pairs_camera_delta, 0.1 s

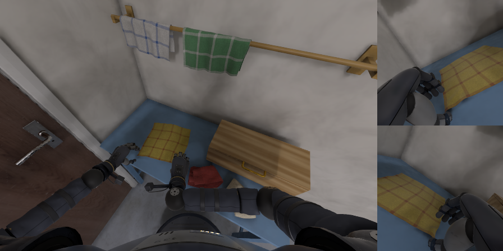R -62 188 706, -10 19 98, 16 -96 21, 39, tips 14 20 125, 21 74 125, 4 74 126, -13 74 122, -27 76 109. L -273 153 735, 28 25 93, -22 96 -19, 39, tips 15 -20 124, 21 -74 125, 4 -74 126, -12 -75 122, -28 -76 109. Base. Head 0 52. Camera 719, 0 -61 -79

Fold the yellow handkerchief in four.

R: position x=+2 y=-16 z=-10 rotation rx=-5.5 ry=-0.2 rz=-1.1 grip=+1 thumb thumb_x=+0 thumb_y=-1 thumb_z=+0 index index_x=+0 index_y=+0 index_z=+0 middle middle_x=+0 middle_y=+0 middle_z=+0 ring ring_x=+0 ring_y=+0 ring_z=+0 little little_x=+0 little_y=+0 little_z=+0 | L: position x=+1 y=-17 z=-11 rotation rx=-5.0 ry=-1.4 rz=+3.0 grip=+1 thumb thumb_x=+0 thumb_y=+1 thumb_z=+0 index index_x=+0 index_y=+0 index_z=+0 middle middle_x=+0 middle_y=+0 middle_z=+0 ring ring_x=+0 ring_y=+0 ring_z=+0 little little_x=+0 little_y=+0 little_z=+0 | base forward=+0 left=+0 turn_left=+0.0
